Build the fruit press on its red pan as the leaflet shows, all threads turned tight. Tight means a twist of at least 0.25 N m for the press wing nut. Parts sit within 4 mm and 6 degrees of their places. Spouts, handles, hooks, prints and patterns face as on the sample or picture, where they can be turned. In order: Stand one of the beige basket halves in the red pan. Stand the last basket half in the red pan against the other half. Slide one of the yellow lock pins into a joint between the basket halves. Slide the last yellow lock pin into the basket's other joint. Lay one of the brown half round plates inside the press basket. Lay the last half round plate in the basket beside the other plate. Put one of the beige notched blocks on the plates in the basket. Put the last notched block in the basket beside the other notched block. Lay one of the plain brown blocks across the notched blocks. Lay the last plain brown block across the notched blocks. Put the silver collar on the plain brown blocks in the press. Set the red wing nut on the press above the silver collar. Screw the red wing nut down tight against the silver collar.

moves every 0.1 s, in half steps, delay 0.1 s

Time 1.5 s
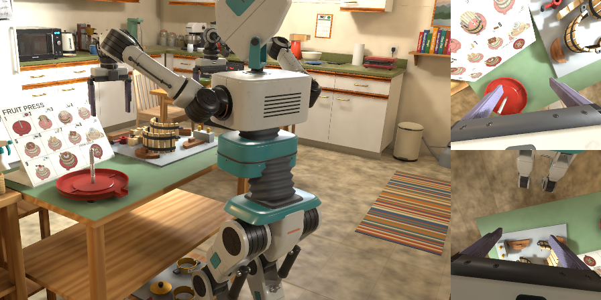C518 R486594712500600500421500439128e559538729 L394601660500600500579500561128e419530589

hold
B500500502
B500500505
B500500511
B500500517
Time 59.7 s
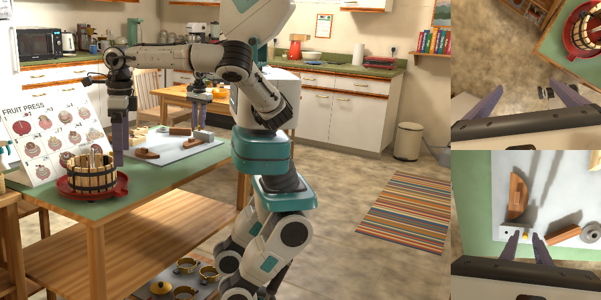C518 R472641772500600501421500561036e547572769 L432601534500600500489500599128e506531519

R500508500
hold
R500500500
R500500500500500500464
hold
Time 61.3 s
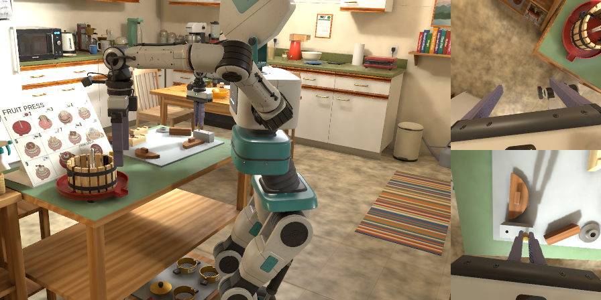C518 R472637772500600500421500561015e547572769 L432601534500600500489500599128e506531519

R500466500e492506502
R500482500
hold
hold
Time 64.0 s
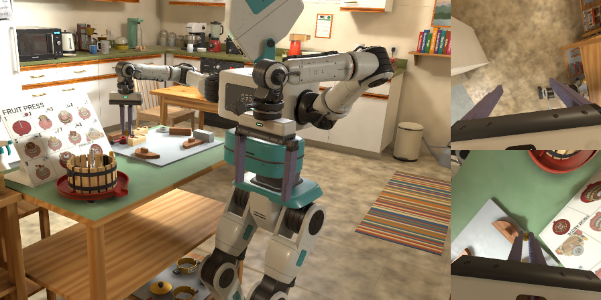C518 R401630692500600501400500495015e459572738 L525601485500600500427500569128e591531521

R500500500
hold
hold
hold
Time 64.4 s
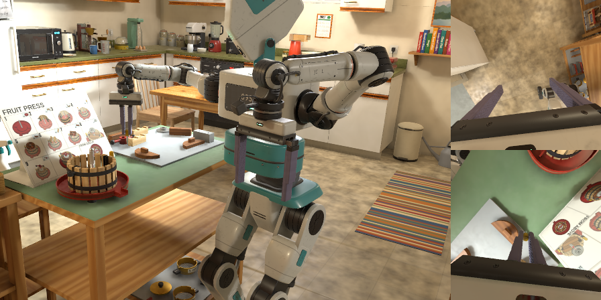C518 R401630692500600500400500495015e460572738 L525601485500600500427500569128e591531521

R498492493
R497486487500502500500
R495484480500504500500
R494486476500504500500
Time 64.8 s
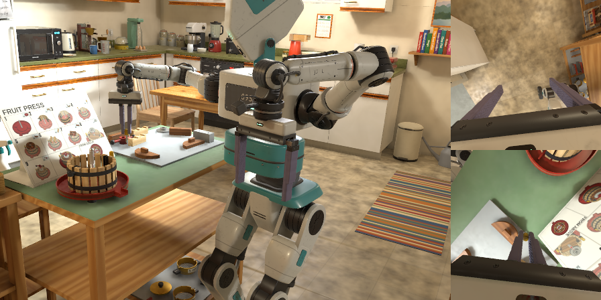C518 R401628691500600500400500496015e458572737 L525601485500600500427500569128e591531521

R493490473500504500500
R493490471500504500500
R493490473500506500500
R493492473
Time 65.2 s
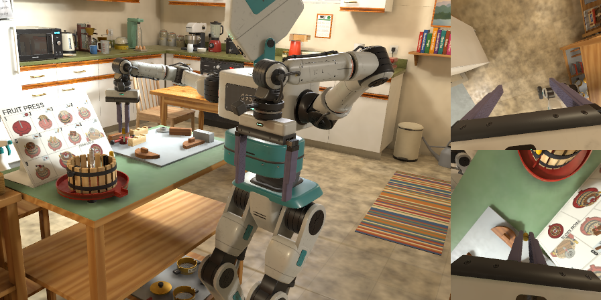C518 R399625685500600501400500499015e454572735 L525601485500600500427500569128e591531521

R493492471500504500500
R493492471500504500500
R493492471500506500500
R493492473
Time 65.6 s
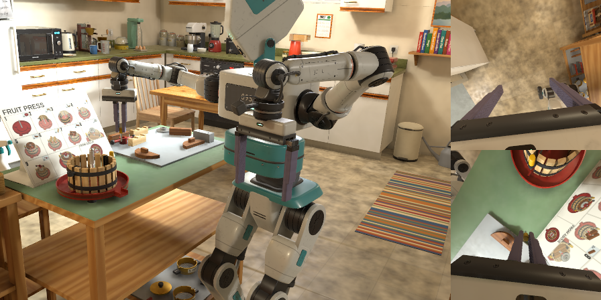C518 R398623679500600501400500503015e449572731 L525601485500600500427500569128e591531521

R493492473500504500500
R493494471500506500500
R493494471
R491494471500504500500
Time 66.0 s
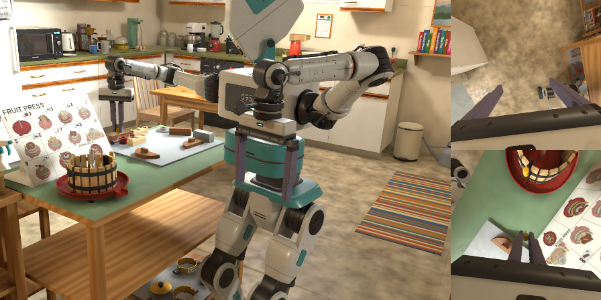C518 R396622672500600501400500507015e444572727 L525601485500600500427500569128e591531521

R493494471500506500500
R493494471
R491492471498504501500
R490492466498506501500
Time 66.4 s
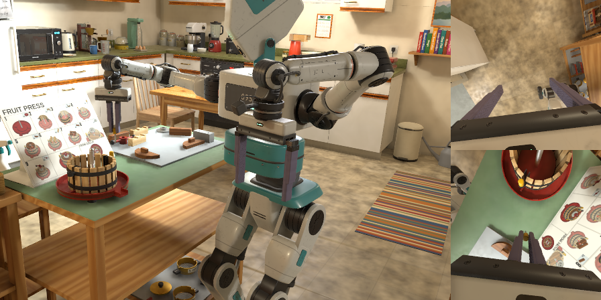C518 R395621666500600501400500510015e439572723 L525601485500600500427500569128e591531521

R488492453500508500500
R484490436500510500500
R480486418500514500500
R477486407500516500500
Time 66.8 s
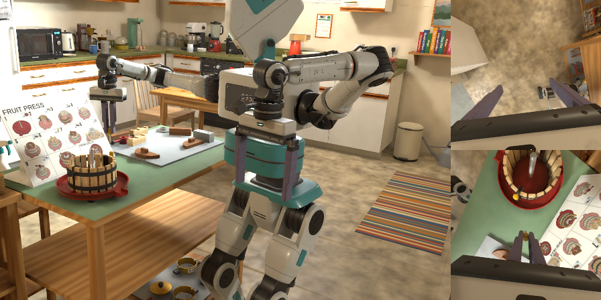C518 R392619656500600500401500516015e432572715 L525601485500600500427500569128e591531521

R474488402499516502500e453494413
R475488400499516502500e459490413
R475490400499516502500e465490408
R475494400499516502500e471492405
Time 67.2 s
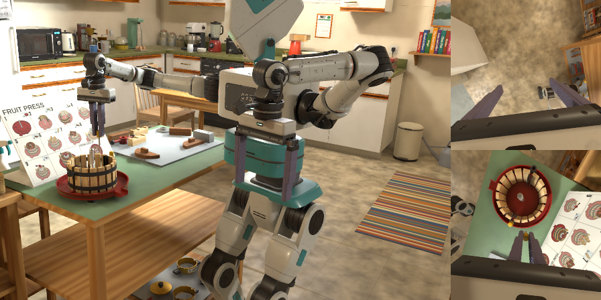C518 R386616635500600501404500528015e421571696 L525600485500600500427500569128e591530521

R473494400499516502500e480490406
R472498402499516502500
R475502400499516502500
R474510402499516502500
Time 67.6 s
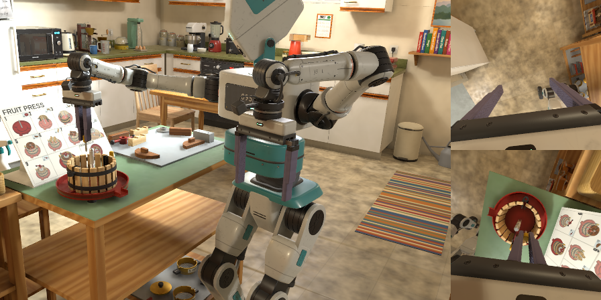C518 R381614613501600501408500540015e416569674 L525600485500600500427500569128e591530521

R476520413499514502500
R480528426498512501500
R488532453498508501500
R493528480
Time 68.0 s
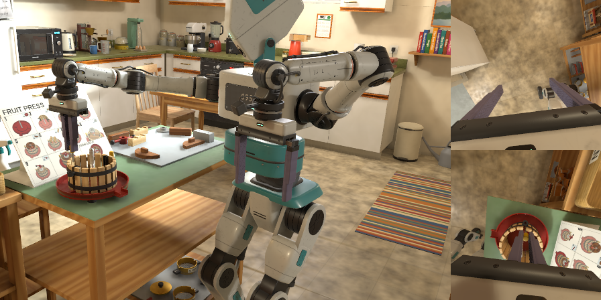C518 R376618593501600501413500550015e417568653 L525601485500600500427500569128e591530521

R495516495
hold
hold
hold
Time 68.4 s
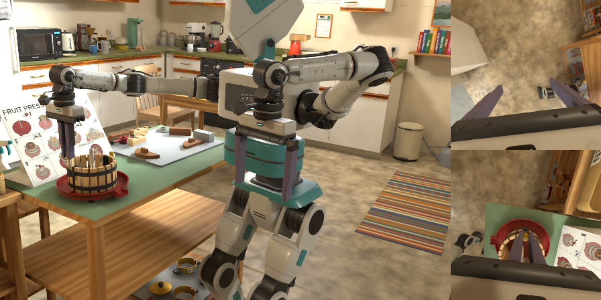C518 R375622590500600500414500551015e418569650 L525601485500600500427500569128e591530521

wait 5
R501500502
hold
R499500502500502500500
R500500500
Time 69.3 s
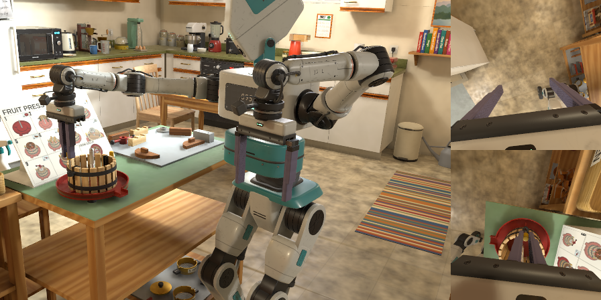C518 R375622591500600500414500551015e418570651 L525601485500600500427500569128e591531521

hold
R500502500
R499510498
R497520497
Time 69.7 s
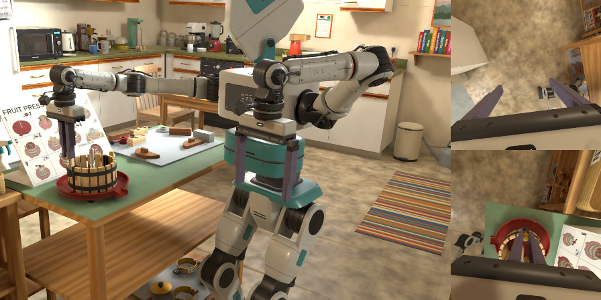C518 R375622591500600500414500552015e418570651 L525601485500600500427500569128e591531521

R499526498
R501530498
R500532500
R499530502
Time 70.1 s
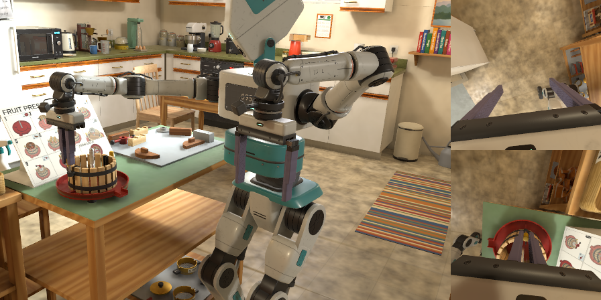C518 R375628590500600500414500552015e418572651 L525601485500600500427500569128e591530521

R500526500
R500520500
hold
R500502500
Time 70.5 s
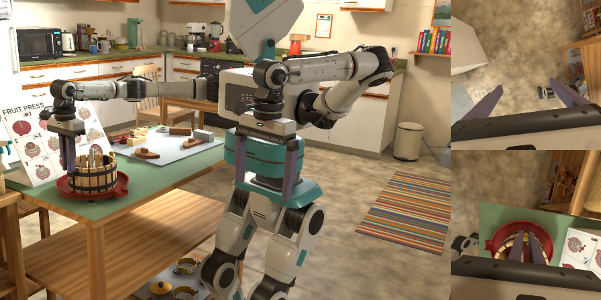C518 R375634590500600500414500552015e417575651 L525601485500600500427500569128e591530521

hold
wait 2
R500500500502500501513
hold
R501500498500500500500
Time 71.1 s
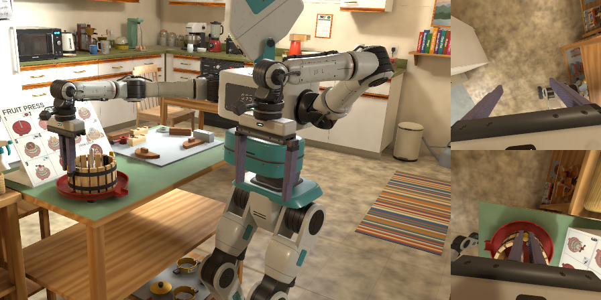C518 R375634590500600501414499552017e417575651 L525601485500600500427500569128e591531521

hold
R500500500
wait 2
R500488500
R500472500
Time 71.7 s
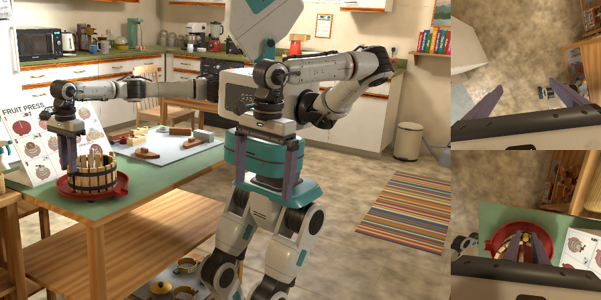C518 R375633590500600501414500552028e417575651 L525601485500600500427500569128e591530521

R503450505
R507434519
R517436544500502500500
R527448569
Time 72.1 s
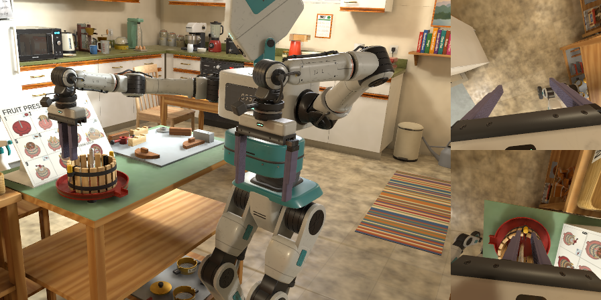C518 R376622593500600501414499552028e417571653 L525601485500600500427500569128e591530521

R533468587501502498500
R535484594501504498530
R537498595
R537506595501502498500
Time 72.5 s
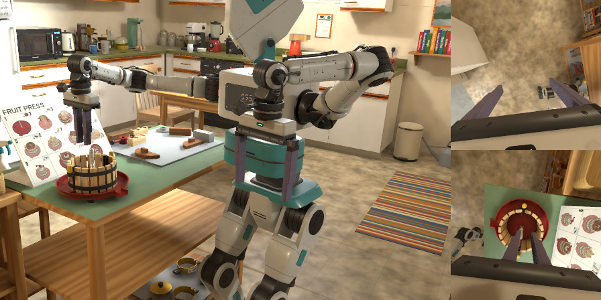C518 R383615612499600500416499554028e416570673 L525601485500600500427500569128e591531521

R538512597501502498500
R538514597501504498500
R537518595
R537522593501502498500
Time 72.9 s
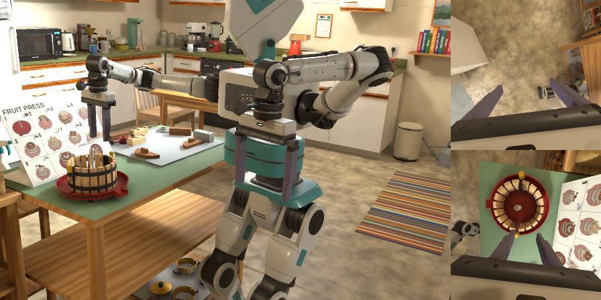C518 R391618633499600500417499555058e421572695 L525601485500600500427500569128e591531521

R537524593501502498500
R537524593501502498500
R535526592501504498500
R535528592
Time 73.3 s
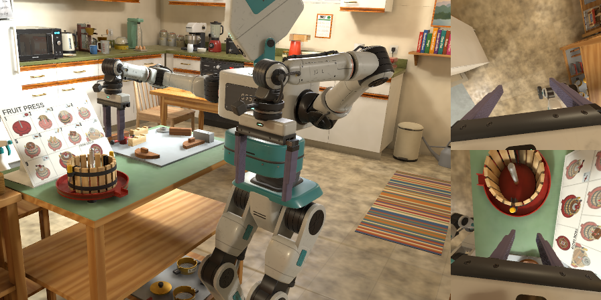C518 R399623653499600500418499557058e432572716 L525601485500600500427500569128e591531521

R536528590501502498500e573496569
R536530590501502498500e579500562
R534532590
R534534590500504500500
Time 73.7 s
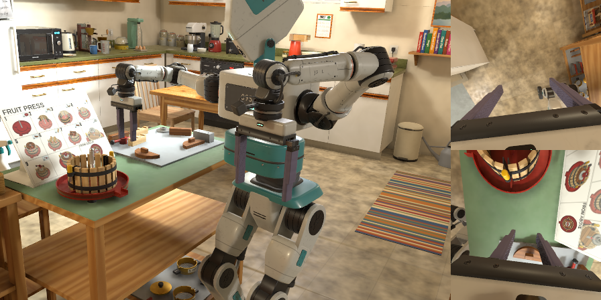C518 R407630673500600500419500558058e449571732 L525601485500600500427500569128e591531521

R535536588
R533538585e582500532
R529540576502502499500
R524538564
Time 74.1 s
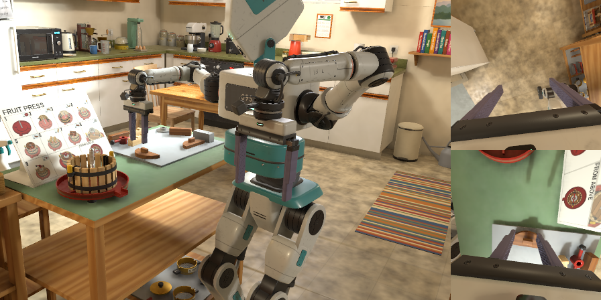C518 R414638692500600500420500560058e469570741 L525600485500600500427500569128e591531521

R517530546500502500500
R510522525
R503512511
hold
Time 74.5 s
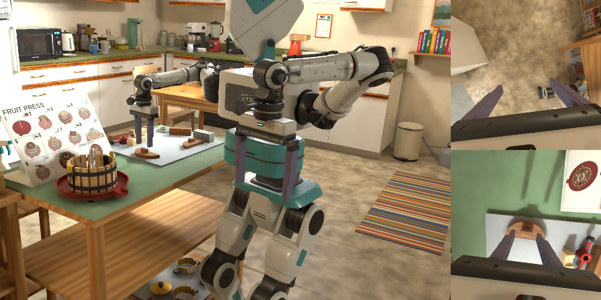C518 R418644701500600500420500561058e479569744 L525601485500600500427500569128e591531521

R500500500
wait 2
R500508500
R498516499
R498524499
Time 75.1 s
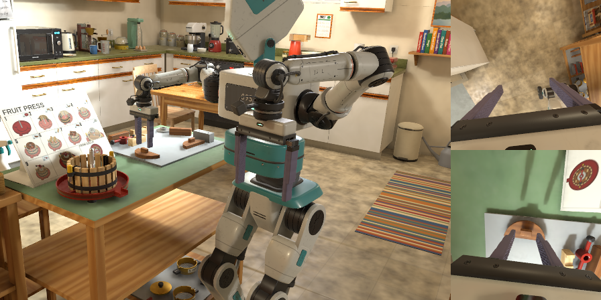C518 R418645701500600500420500561058e479569744 L525601485500600500427500569128e591531521

R500528500
R499526502
R499518502e498508499
R500508500
